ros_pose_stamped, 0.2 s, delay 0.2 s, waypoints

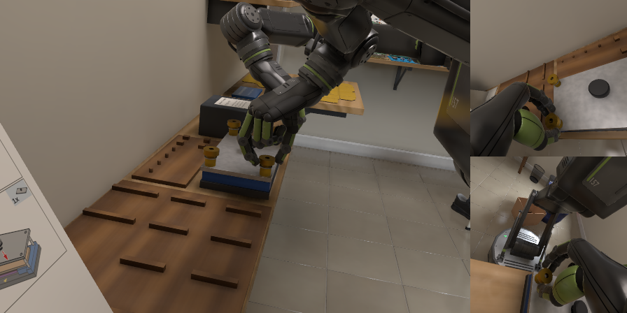R 388 -146 72, -1 1 -100, -95 33 1, 26, tips 15 26 124, 24 68 125, 6 67 126, -10 40 66, -22 39 59. L 391 37 76, 0 0 -100, -92 -39 0, 27, tips 14 -25 125, 24 -67 126, 6 -67 126, -10 -41 66, -21 -39 60. Base. Camera 330 717 327, 15 -92 -35, -98 -20 10
right_pose: {position: {x: 0.3876, y: -0.1455, z: 0.0724}, orientation: {x: 0.581, y: -0.814, z: -0.007, w: 0.001}}
right_gripper: {position: 0.0264}
right_thumb: {thumb_x: 0.0153, thumb_y: 0.0258, thumb_z: 0.1245}
right_index: {index_x: 0.0237, index_y: 0.0676, index_z: 0.1251}
right_middle: {middle_x: 0.0065, middle_y: 0.0669, middle_z: 0.1255}
right_ring: {ring_x: -0.0096, ring_y: 0.0402, ring_z: 0.0657}
right_little: {little_x: -0.0215, little_y: 0.0395, little_z: 0.0591}
left_pose: {position: {x: 0.3910, y: 0.0373, z: 0.0764}, orientation: {x: 0.832, y: -0.554, z: 0.000, w: 0.001}}
left_gripper: {position: 0.0269}
left_thumb: {thumb_x: 0.0142, thumb_y: -0.0248, thumb_z: 0.1245}
left_index: {index_x: 0.0238, index_y: -0.0665, index_z: 0.1258}
left_middle: {middle_x: 0.0064, middle_y: -0.0669, middle_z: 0.1257}
left_ring: {ring_x: -0.0098, ring_y: -0.0405, ring_z: 0.0657}
left_little: {little_x: -0.0212, little_y: -0.0391, little_z: 0.0597}
base: {forward: 0.0000, left: 0.0000, turn_left: 0.000}

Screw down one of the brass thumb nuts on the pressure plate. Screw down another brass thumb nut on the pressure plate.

right_pose: {position: {x: 0.3873, y: -0.1452, z: 0.0717}, orientation: {x: 0.605, y: -0.796, z: -0.002, w: 0.004}}
right_gripper: {position: 0.0211}
right_thumb: {thumb_x: 0.0153, thumb_y: 0.0255, thumb_z: 0.1246}
right_index: {index_x: 0.0237, index_y: 0.0614, index_z: 0.1261}
right_middle: {middle_x: 0.0065, middle_y: 0.0609, middle_z: 0.1255}
right_ring: {ring_x: -0.0097, ring_y: 0.0401, ring_z: 0.0657}
right_little: {little_x: -0.0213, little_y: 0.0394, little_z: 0.0585}
left_pose: {position: {x: 0.3886, y: 0.0388, z: 0.0764}, orientation: {x: 0.848, y: -0.529, z: -0.002, w: -0.002}}
left_gripper: {position: 0.0067}
left_thumb: {thumb_x: 0.0159, thumb_y: -0.0365, thumb_z: 0.1215}
left_index: {index_x: 0.0228, index_y: -0.0594, index_z: 0.1238}
left_middle: {middle_x: 0.0064, middle_y: -0.0604, middle_z: 0.1236}
left_ring: {ring_x: -0.0098, ring_y: -0.0405, ring_z: 0.0628}
left_little: {little_x: -0.0211, little_y: -0.0392, little_z: 0.0569}
base: {forward: 0.0005, left: -0.0003, turn_left: 0.000}
